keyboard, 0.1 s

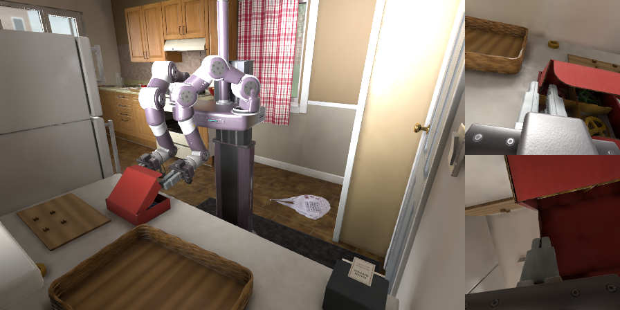R -430 457 945, -56 25 -79, 81 -2 -59, 1. L -261 452 860, -54 25 -80, -83 -1 56, 15. Base. Camera 566, 0 36 93, 100 -1 0

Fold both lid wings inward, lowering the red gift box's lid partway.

R> z2 L> d9 r7 w1 e2 l2
